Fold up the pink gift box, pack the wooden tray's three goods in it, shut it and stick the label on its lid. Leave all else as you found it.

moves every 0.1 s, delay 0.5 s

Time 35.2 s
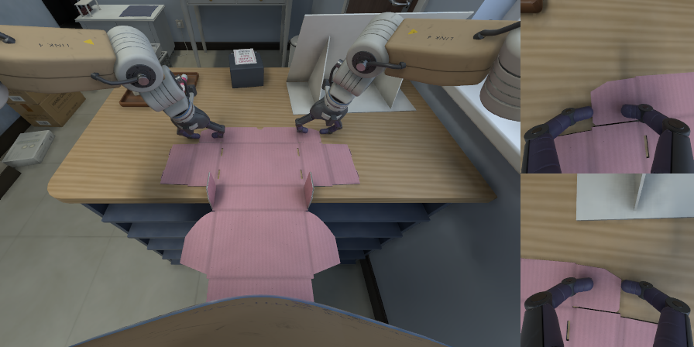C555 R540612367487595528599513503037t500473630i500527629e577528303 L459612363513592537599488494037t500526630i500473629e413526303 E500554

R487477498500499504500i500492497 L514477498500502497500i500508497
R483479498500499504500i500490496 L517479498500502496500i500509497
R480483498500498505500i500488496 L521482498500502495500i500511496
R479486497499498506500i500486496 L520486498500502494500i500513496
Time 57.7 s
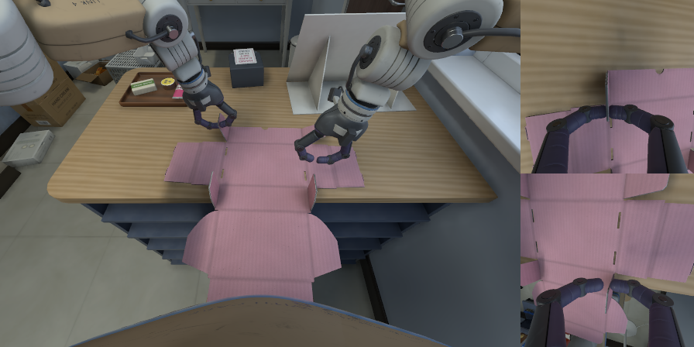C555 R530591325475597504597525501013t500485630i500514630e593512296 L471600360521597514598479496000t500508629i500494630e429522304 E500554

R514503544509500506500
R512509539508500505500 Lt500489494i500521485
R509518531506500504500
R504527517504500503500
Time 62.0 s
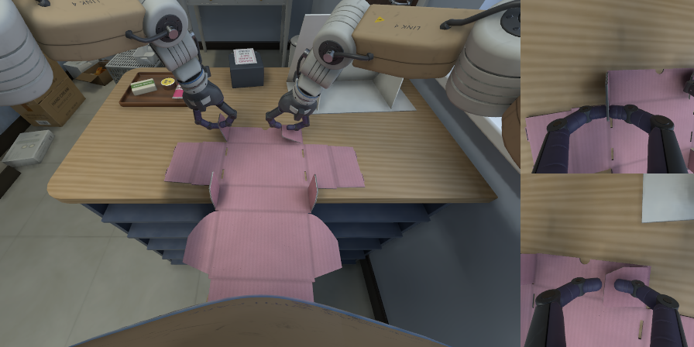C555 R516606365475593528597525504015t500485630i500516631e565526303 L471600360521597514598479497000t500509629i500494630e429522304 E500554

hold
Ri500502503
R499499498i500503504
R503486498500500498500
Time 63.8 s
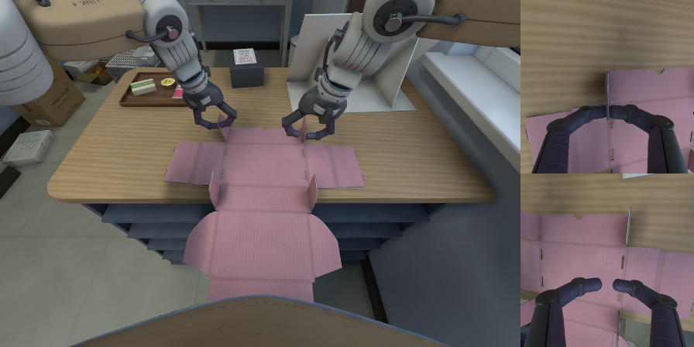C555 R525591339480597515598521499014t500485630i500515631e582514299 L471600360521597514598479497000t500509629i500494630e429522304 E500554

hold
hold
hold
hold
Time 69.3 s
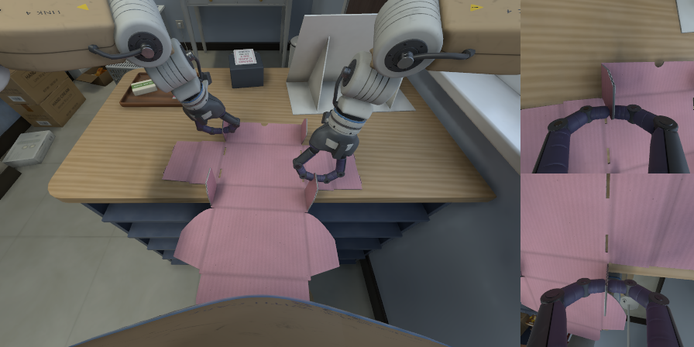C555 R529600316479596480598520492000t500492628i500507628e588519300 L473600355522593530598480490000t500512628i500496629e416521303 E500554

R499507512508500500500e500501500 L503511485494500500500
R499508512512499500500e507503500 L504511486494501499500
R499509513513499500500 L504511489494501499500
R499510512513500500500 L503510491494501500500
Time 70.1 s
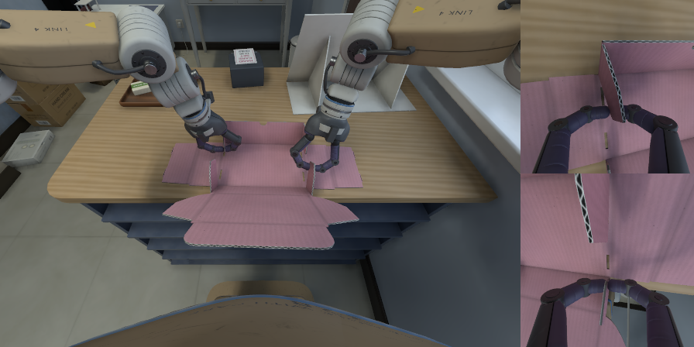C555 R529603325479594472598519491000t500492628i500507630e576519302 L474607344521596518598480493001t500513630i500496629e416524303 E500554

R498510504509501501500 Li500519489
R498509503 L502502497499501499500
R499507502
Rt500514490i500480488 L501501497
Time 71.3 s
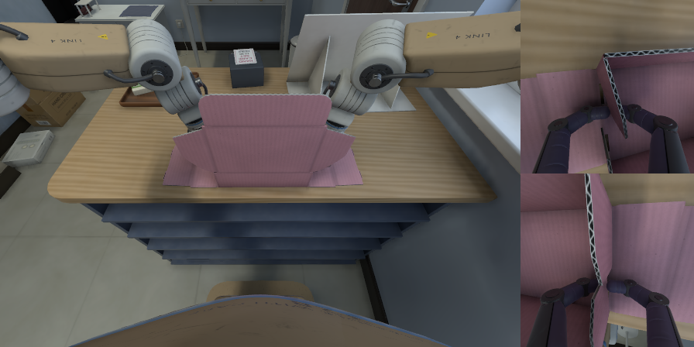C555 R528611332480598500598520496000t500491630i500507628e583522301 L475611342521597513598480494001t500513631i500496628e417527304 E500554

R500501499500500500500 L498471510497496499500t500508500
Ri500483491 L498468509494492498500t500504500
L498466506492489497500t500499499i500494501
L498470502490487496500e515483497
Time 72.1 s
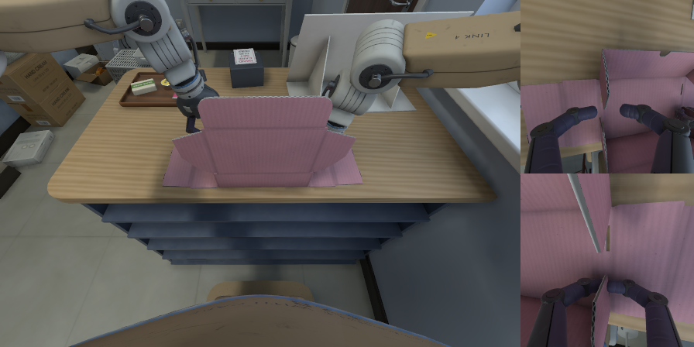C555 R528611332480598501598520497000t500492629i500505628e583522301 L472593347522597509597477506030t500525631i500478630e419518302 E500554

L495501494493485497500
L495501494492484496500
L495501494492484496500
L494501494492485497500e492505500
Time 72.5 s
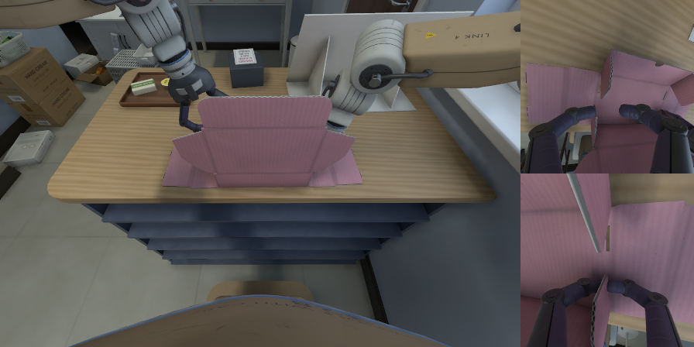C555 R528611332480598501598520496000t500492629i500505628e583522301 L471587347526597501592475530030t500524630i500477630e422513301 E500554

L494501494492485497500e492502499
L495500495492485497500e492506500
Rt500513489i500484492 L495501495492484496500e490509500
L495501494492484496500
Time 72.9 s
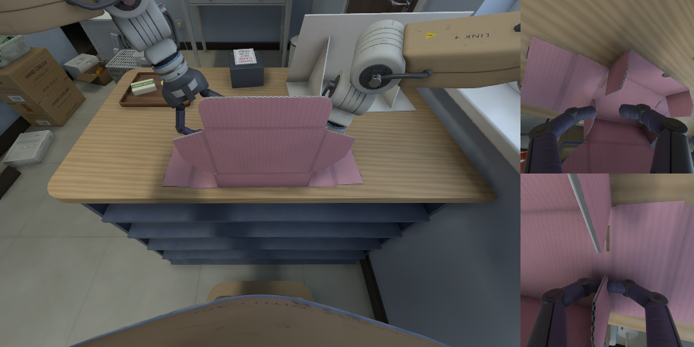C555 R528611332480598501598520496000t500492629i500505628e583522301 L469588345531595497581475553030t500524630i500477630e418515301 E500554

L495501494492485497500
L495500494493485497500
L495501494493485497500
L495501494492484497500
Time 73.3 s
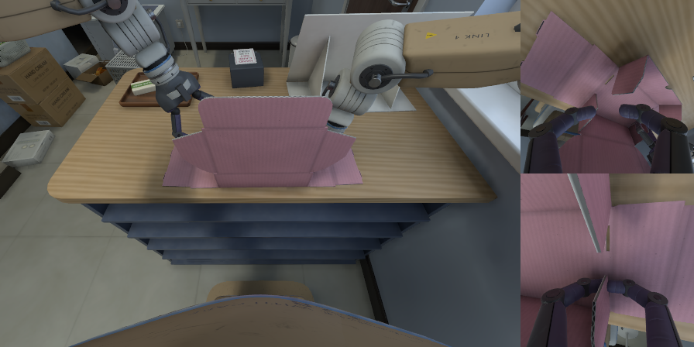C555 R528611332480598501598520496000t500492629i500505628e583522301 L467589343537593494565479573030t500524630i500477630e413516301 E500554

L495501494492484496500
L495501494492485496500
L495501494492485496500
L496500494492485497500
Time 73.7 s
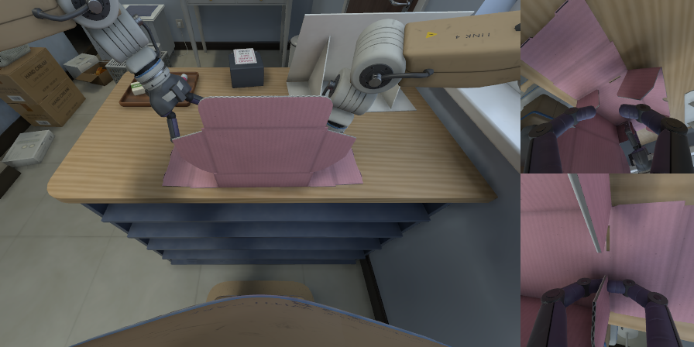C555 R528611332480598501598520496000t500492629i500505628e583522301 L465589341543590493545486588030t500524630i500477630e407520300 E500554

L495501494492484497500
L496500495493486497500
L498500496496491498500
Rt500514488i500484493
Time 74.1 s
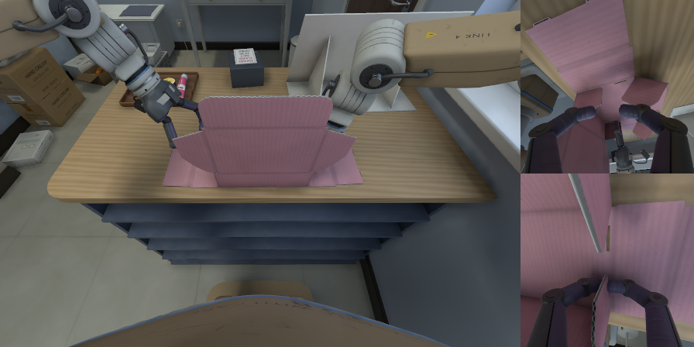C555 R528611332480598501598520496000t500492629i500505628e583522301 L463590339549587493523495597030t500524630i500477630e400524299 E500554

hold
hold
hold
hold
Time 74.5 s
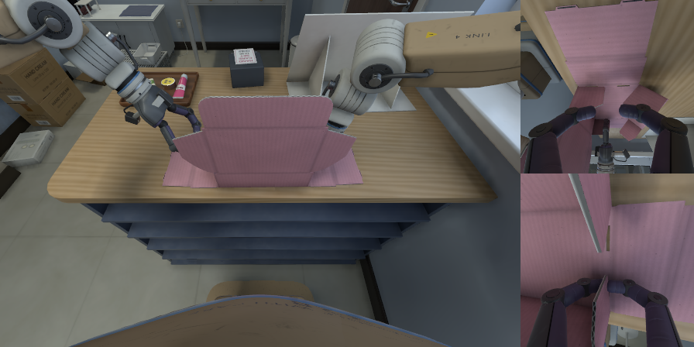C555 R528611332480598501598520496000t500492629i500505628e584522301 L461591338554584495502505600030t500524630i500477630e394529296 E500554

L501499499
L502499499
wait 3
Lt500503502i500496503
Lt500521509i500479511
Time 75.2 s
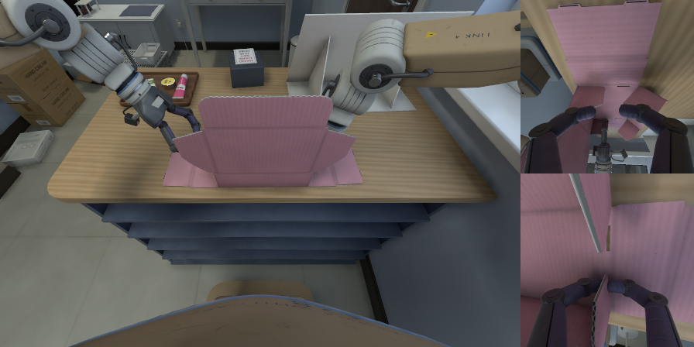C555 R528611332480598501598520496000t500492629i500505628e583522301 L461591338554584495501506600030t500524630i500477630e393530296 E500554

Lt500550509i500449511
Ri500485494 Lt500566497i500431498
Lt500557487i500440487
Li500464485
Lt500513492
hold
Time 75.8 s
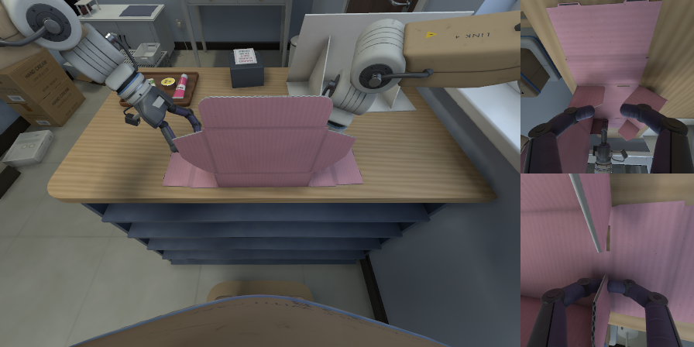C555 R528611332480598501598520496000t500492629i500505628e583522301 L461591338554584495501506600040t500529634i500472634e393530296 E500554

hold
L508519499496499495500
L516537500493499490500
L519536501494499490500
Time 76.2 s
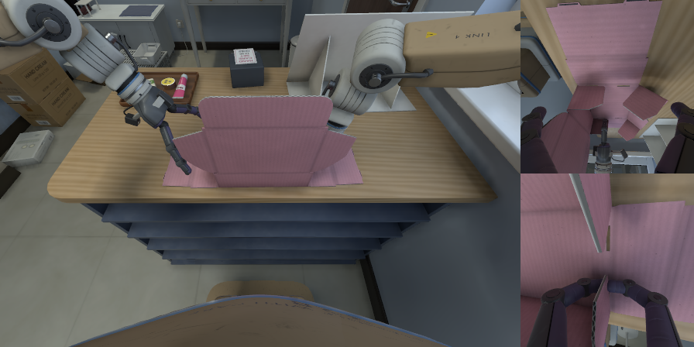C555 R528611332480598501598520496000t500492629i500505628e583522301 L461591338554584495501506600126t500598629i500402632e393530296 E500554

L520524501496498491500
L519511501499498494500
L518503501501499496500
L517499501
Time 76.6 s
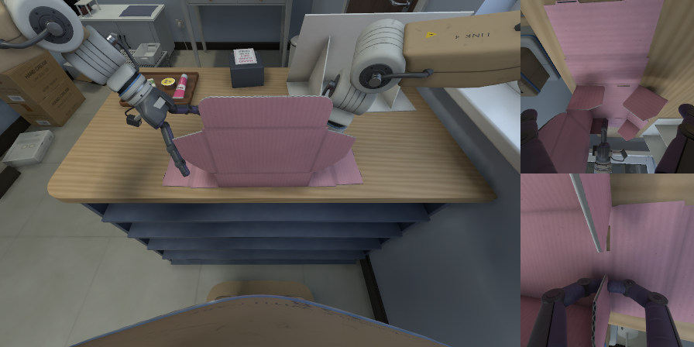C555 R528611332480598501598520496000t500492629i500505629e583522302 L463594338557582493500508600126t500601626i500398628e393532297 E500554

L515498502502500499500
L509497501502500499500
L505498498
hold
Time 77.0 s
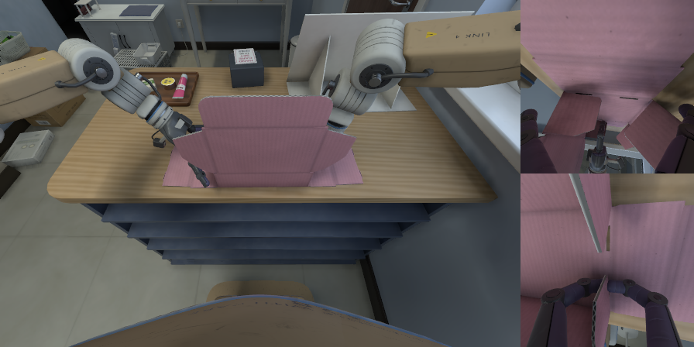C555 R528611332480598501598520496000t500492629i500505628e583522301 L471605339567574489500515599126t500601626i500398629e398542298 E500554

hold
Rt500514487i500485495 L503498497502501500500t500498502i500504503
L503497497503501500500t500493505i500511508
L503498496t500489508i500517512
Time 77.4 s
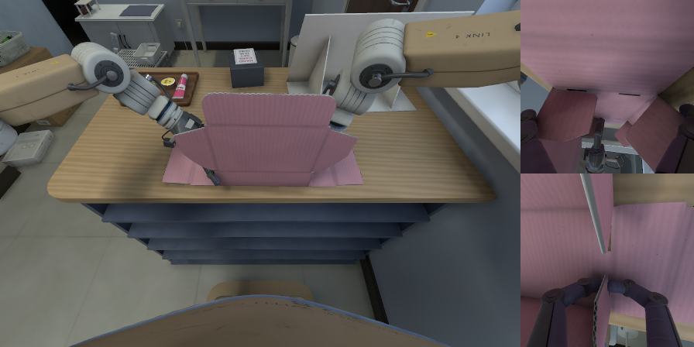C555 R528611332480598501598520496000t500492629i500506629e583522301 L476605340568572491500513599126t500602626i500397628e400543299 E500554

L502498495502500501500t500487509i500518512
L502498495503500501500t500486509i500517510
L502499495t500488508i500515509
L503499495502500500500t500489506i500514507
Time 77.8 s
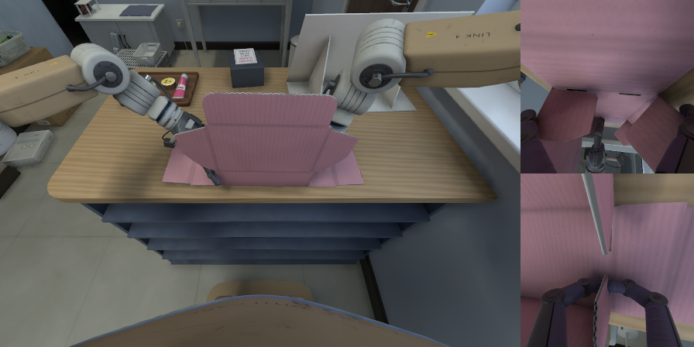C555 R528611332480598501598520496000t500492629i500506629e584522301 L476605340569572491500512599126t500602626i500397628e399544299 E500554

L503499494502500500500t500485509i500517508
L503499494503500500500i500517507
L503500494503500501500t500487508i500515506
L504501494502501501500t500488507i500514506
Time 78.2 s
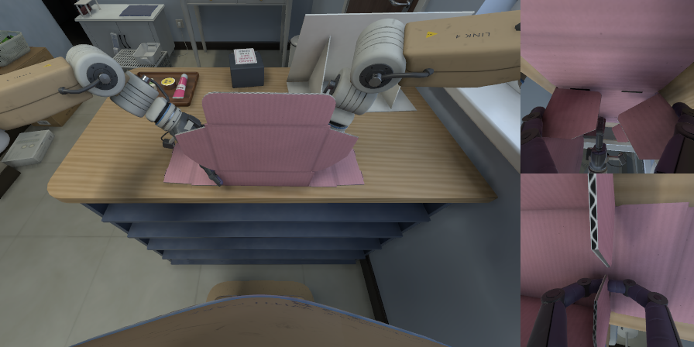C555 R528611332480598501598520496000t500492629i500506629e584522301 L476605339568573494500508600126t500595631i500407635e397544298 E500554

L505501495502501500500
L505502495503501500500t500488506
L505502496t500488506i500511505
L505501497502501501500t500487507
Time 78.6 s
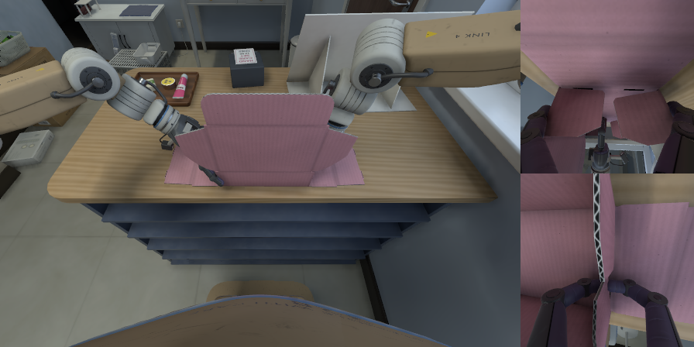C555 R528611332480598501598520496000t500492629i500506629e584522301 L476604338569572497499505600126t500589635i500414638e394545296 E500554

hold
Li500511505
Lt500488506i500512505
Rt500511490i500488496 Lt500485507i500516507
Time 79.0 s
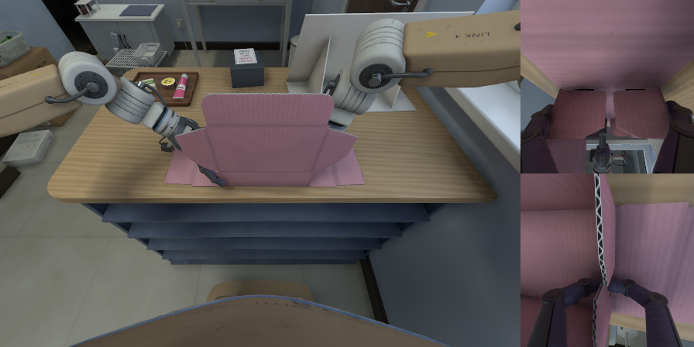C555 R529611332480598501598520496000t500492629i500506629e584522301 L476605337569573500499502600126t500588637i500419640e393546295 E500554

R499500499t500504497i500496499 Lt500483507i500520507
R500495499t500499500i500501500 Lt500482507i500521507
R502478502500499501500t500497500i500503500 L504502497t500482507i500521507
R504460506500498499500t500495499i500504499 Lt500474511i500528510
R507451507500497499500t500483500i500516499 L500503496t500480510i500519509
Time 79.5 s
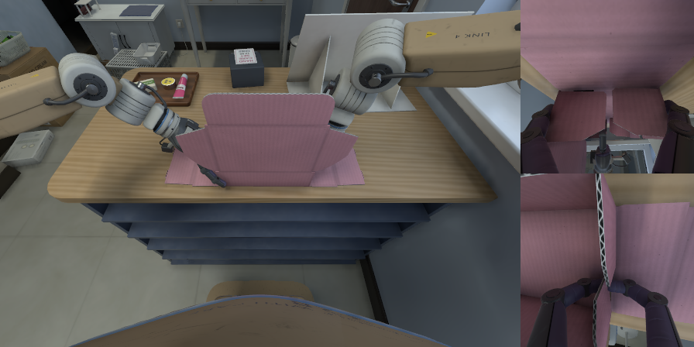C555 R529611332480598501598520496000t500492629i500506629e584522301 L476605337568573501498500600126t500586638i500419640e393546295 E500554

R511453505498497500500t500483501i500519497 L500504496t500483509i500514508
R522459497494499504500t500488501i500518497 L500505496t500483508i500515507
R531468486489500508500t500496501i500507500 L500506497t500478508i500528509
R536474481486500510500i500500501 Lt500475508i500535510
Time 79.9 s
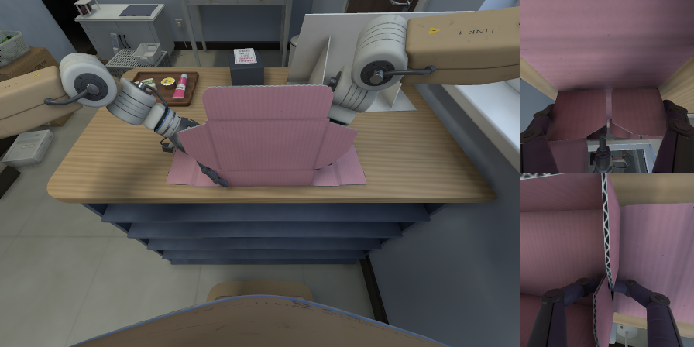C555 R528608332480598500598520497002t500491630i500509631e584520301 L477605337568573501499500600126t500584639i500421641e392546295 E500554

R535477481487501510500 Lt500476508i500533510
R522486487491501507500t500500499 Lt500477507i500532509
R509494494 Lt500478507i500531509
L499505497499501500500i500530509
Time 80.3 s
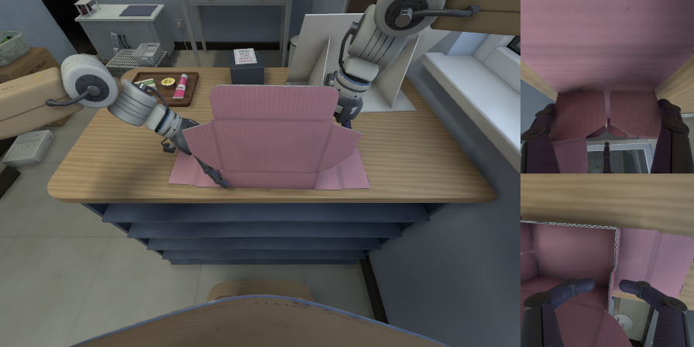C555 R534589334479598496598521499036t500474630i500526629e586509297 L477605337569573501499500600126t500581643i500419642e393546295 E500554

R499499499 Lt500479507i500529509
Li500528509
Lt500480507
Li500527509
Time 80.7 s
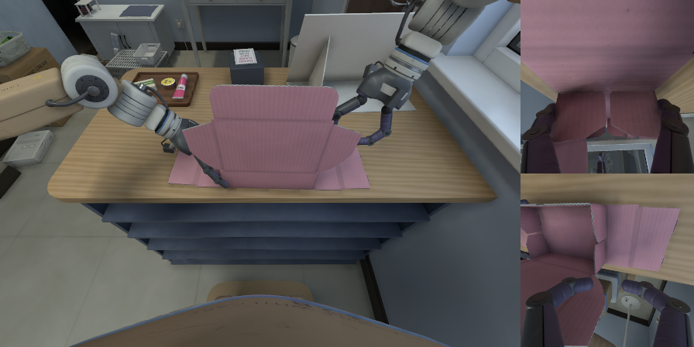C555 R546580327466592482594534494037t500473631i500527630e598508292 L477605337568573501499499600126t500581643i500420643e392546295 E500554

R501500499 Lt500481507
hold
R501500499
Lt500482506i500526508
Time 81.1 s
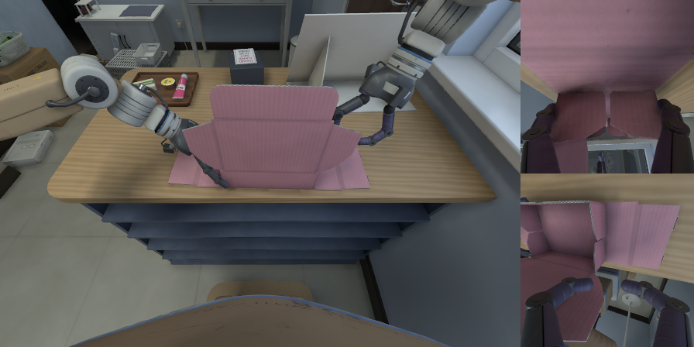C555 R546580327466592480594534493036t500473630i500526630e597508292 L477605337569573501499500600126t500581642i500420643e392547295 E500554

Li500525508
Lt500483506i500524508
R501499491500501500500 Lt500482507i500524508
R504499479500502500500 Lt500481507i500526508
R505499471500503500500
R503498469500503500500
R501499471
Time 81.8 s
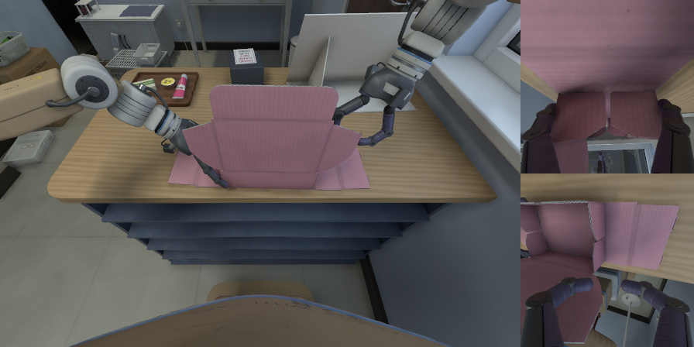C555 R546580327466592480594534493036t500473630i500526630e597508292 L477605337569573501499500600126t500581642i500420643e392547295 E500554

R499499473
R497499476 L499504498
R495499479 Lt500485505i500524506
R494498481 Lt500513496i500482495
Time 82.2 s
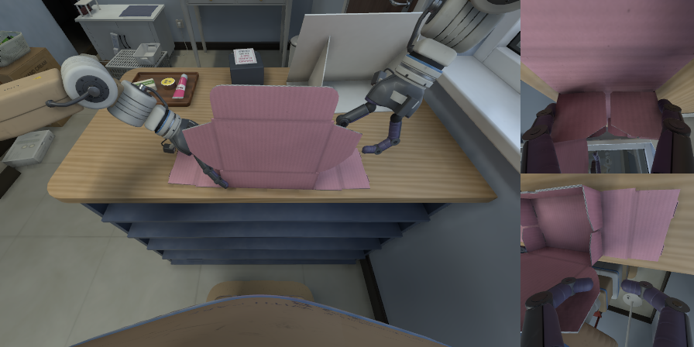C555 R548580320465592482594533491036t500473630i500526630e605509289 L477605337569573501499500600126t500582642i500420643e392547295 E500554

R494498483 Li500476493
R496499490 Li500478494
Li500491496
Lt500502499
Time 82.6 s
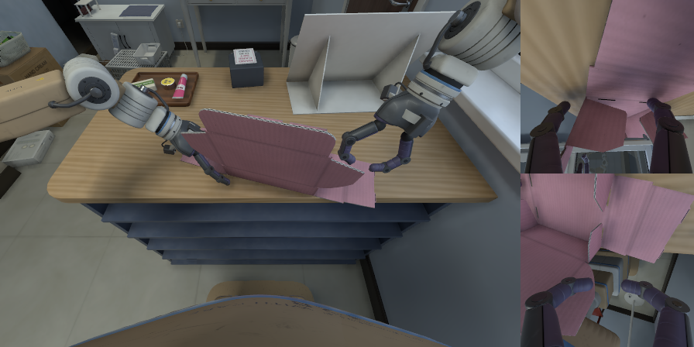C555 R547580309465592482594533490037t500473630i500526630e612511284 L477607336568573500500500600109t500566648i500440650e393547295 E500554

hold
hold
R502498504 L500499499t500499500
R503498508 L500499500t500499500
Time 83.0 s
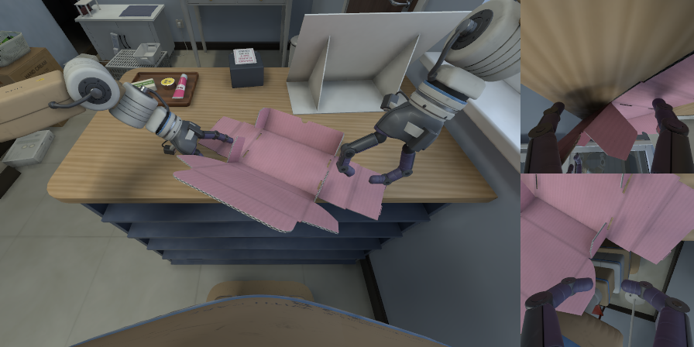C555 R545580303465592482594533490037t500473630i500526630e614511283 L477607336568573500500500600126t500577645i500424646e393547295 E500554

R500499501
R496499493
R498499505
R503499525
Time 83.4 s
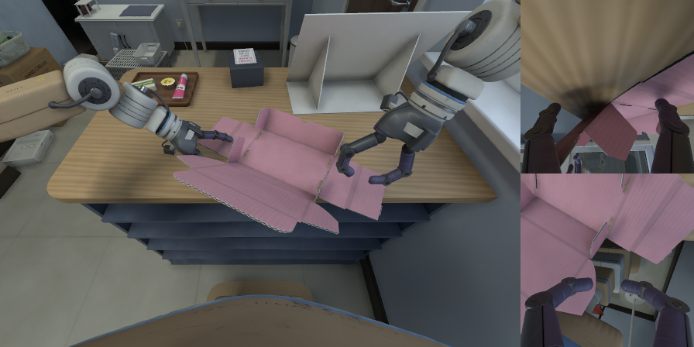C555 R545580303465592482594533490037t500473630i500526630e614511283 L477607336568573500500500600126t500579644i500422644e393547295 E500554

R506499539e479492512 L499499500
R508500543501500499500e474487512
R515504540505500496500
R521510532510500492500
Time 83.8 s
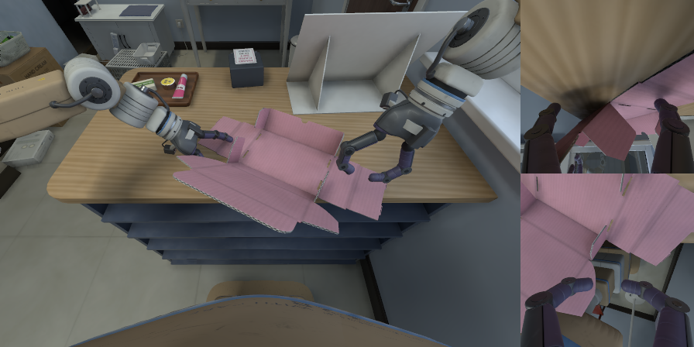C555 R545580304465592482594533490037t500473630i500526630e613511283 L477607336568573500500500600126t500578644i500422644e393547295 E500554

R525515527513499489500
R525518522513499489500
R523527515510499491500
R520537508506500493500
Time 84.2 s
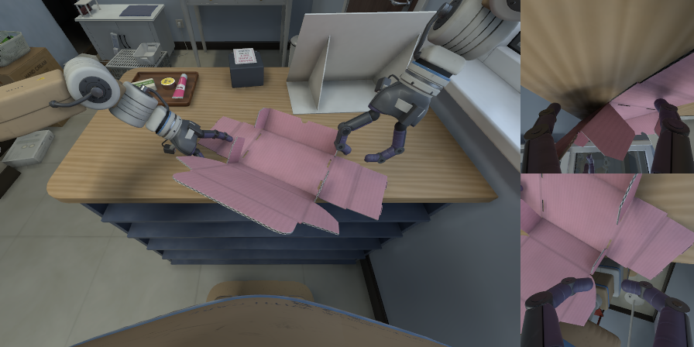C555 R547580318465592481594533490037t500473630i500526630e606508287 L477607337568573500500500600126t500578644i500422644e393547295 E500554

R517543502503500495500
R513541499502500497500
R508526498
R502508498
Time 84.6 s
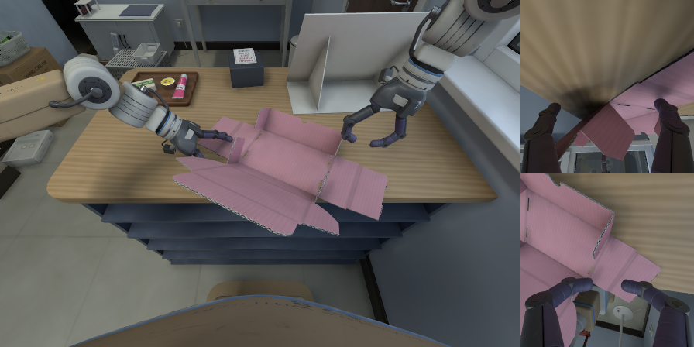C555 R557587331478597495597522495037t500473630i500526630e603507289 L477607337568573500500500600126t500578644i500422644e393547295 E500554

hold
hold
hold
hold
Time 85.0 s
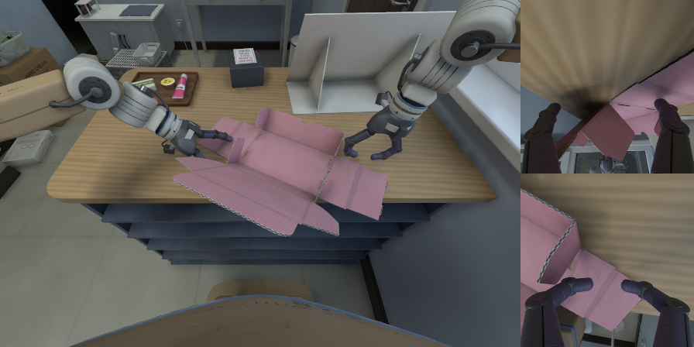C555 R565604334485599500599515496037t500473630i500526630e605516291 L477607337568573500500500600126t500578644i500422644e393547295 E500554

R500498499
hold
R500498499
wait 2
R498478498t500503500i500497500 L495496503
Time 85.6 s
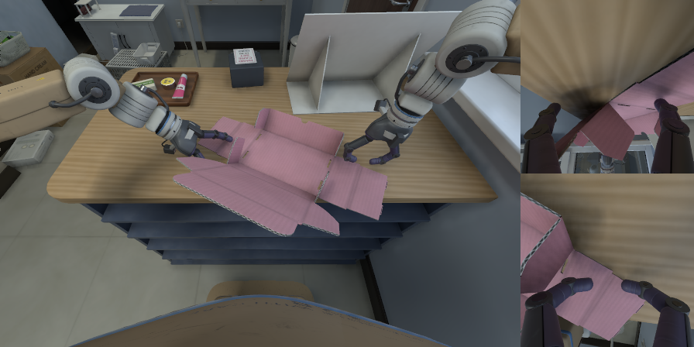C555 R566606333486599501599514496037t500473630i500526630e605517291 L477607337568573500500500600126t500578644i500422644e393547295 E500554

R495459497500502500500t500504499i500494498 L491493508
R484458490500507501500t500503500i500497500 L488491510
R473470483500513501500t500504498i500493497 L488491510
R467477480500516502500t500500501i500501502 L488491510
R464480478500517503500t500502499i500494499 L489491509
R464482478500517503500t500499501i500503502 L491489508
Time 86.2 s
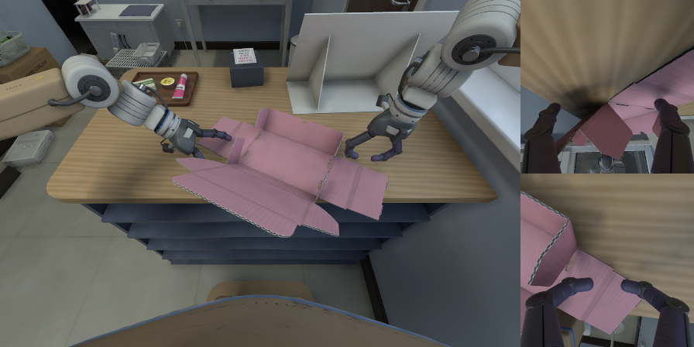C555 R565600333486599501599514496034t500474630i500525630e605515290 L475606338568573500500500600126t500578644i500422644e393546295 E500554

R464485479500516503500 L491487508
R470498482500514502500 L491487508
R478510486500511502500 L492488507
R487509492 L495491504
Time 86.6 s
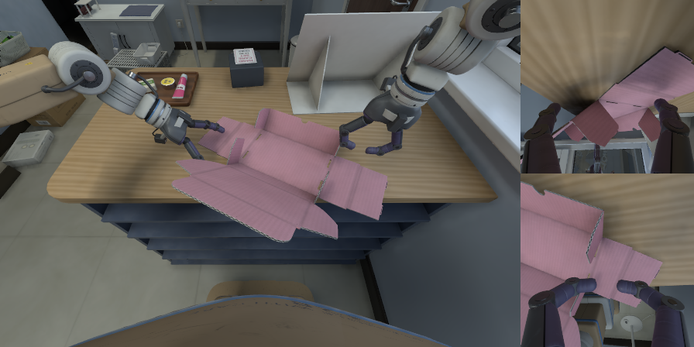C555 R554588327484599505596517477027t500478629i500521629e605508288 L470603343568573500500500600126t500578644i500422644e393543296 E500554

R496503497
hold
hold
hold
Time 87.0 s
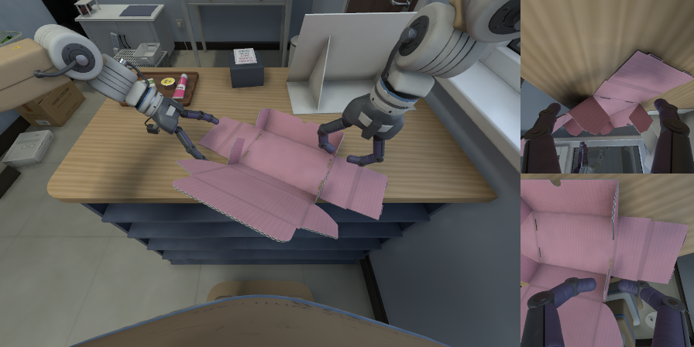C555 R540585320483598509588520457029t500477630i500522630e601506290 L466598347569573500500500600126t500578644i500422644e394539297 E500554

hold
R501499499
hold
hold
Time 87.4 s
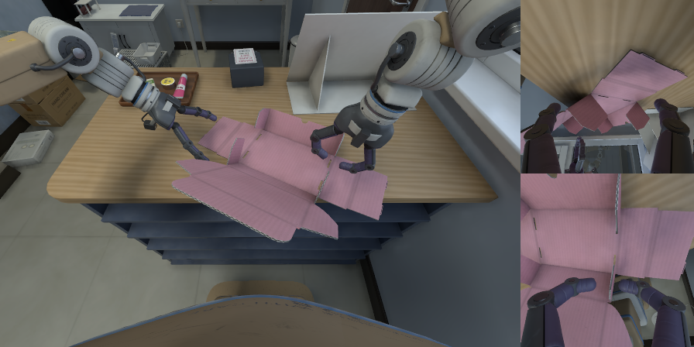C555 R537587318482598510587521454029t500477630i500523630e599508291 L466597348568573500500500600126t500578644i500422644e395538297 E500554

R501499499
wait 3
Lt500499501i500501501
Lt500498502i500503502
Lt500497502i500504502
Lt500497501
Li500502501
Lt500499500
hold
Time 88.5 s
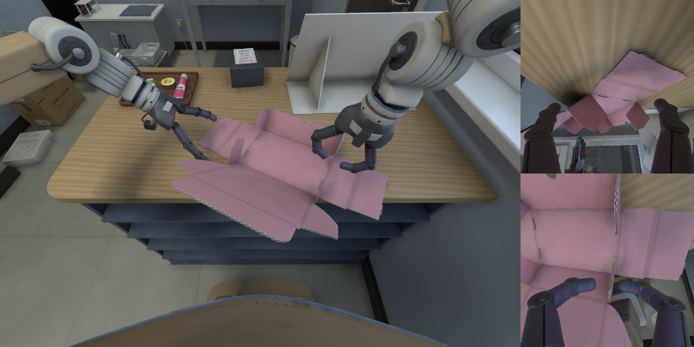C555 R538587319482598510586521454029t500477630i500523630e599508291 L466597348568573500500500600126t500578644i500422644e395538297 E500554

hold
L505495502508509504500t500488500i500513500
L509491506516519509500
L511490508519523511500t500489500i500511500
L510490508519523510500t500493500i500511500
L510490508519523510500t500494500i500512500
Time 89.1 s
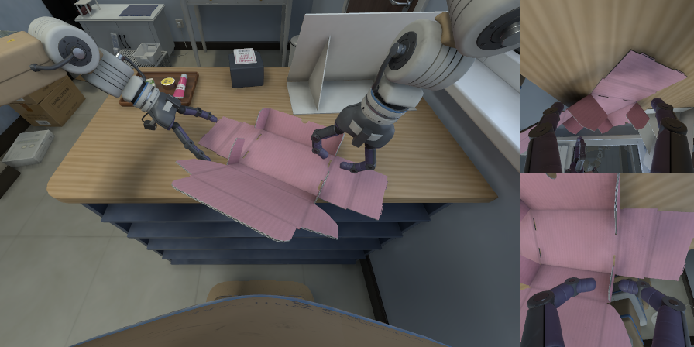C555 R538587319482598510587521454029t500477630i500523630e599508291 L466597348568573500500500600126t500574646i500426646e395538297 E500554

L510490507519522510500t500494500i500511500
L510490507520522511500t500494500i500511500
L510491507520523511500t500493500i500511495
L510491507519523510500t500493500i500512492
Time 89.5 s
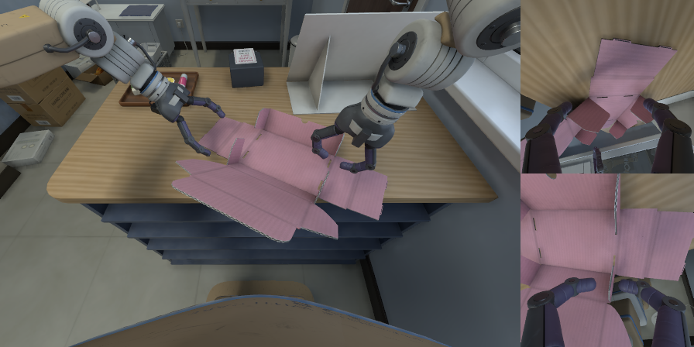C555 R538587319482598510587521454029t500477630i500523630e599508291 L469594351560580500527480594107t500562646i500439647e402531300 E500554

L510491507519523510500t500492500i500513486
L510491507519523510500t500492497i500512487
L510491507519523510500t500492494i500511491
L512491506519524509500t500492491i500510496
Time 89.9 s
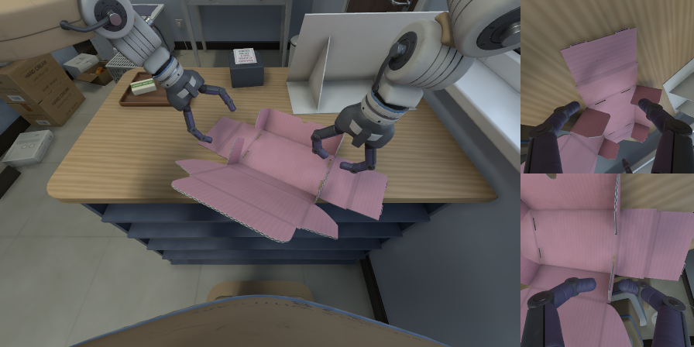C555 R538587319482598510587521454029t500477630i500523630e599508291 L473591355548588506560463571086t500554646i500452647e411523302 E500554

L514492506519524509500t500490488i500506499
L516493505517524508500t500489489i500504500
L520493504516526508500t500491493
L525495502514527507500t500493497
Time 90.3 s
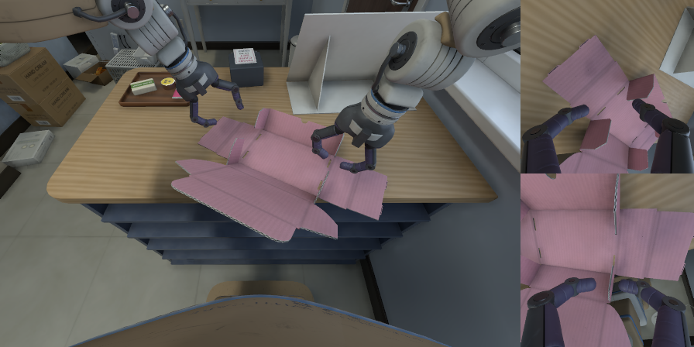C555 R538587319482598510587521454029t500477630i500523630e599508291 L477587359538591516584458534059t500544645i500469632e418516302 E500554

L530499500512527506500t500494499
L530510499509524505500t500498501
L524520499506520504500t500497500
L513515499504511502500
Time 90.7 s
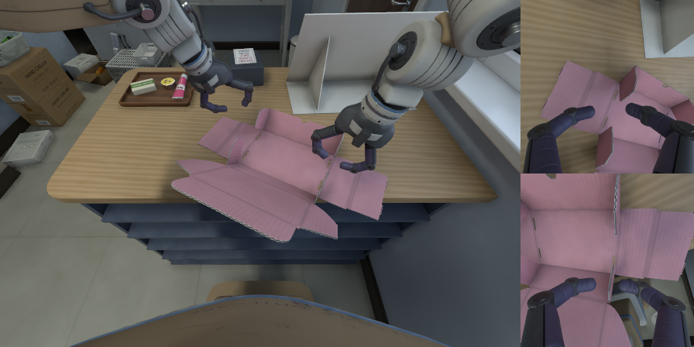C555 R538587319482598510587521454029t500477630i500523630e599508291 L483585362535590527594467490039t500532632i500476630e423511301 E500554

hold
hold
hold
hold
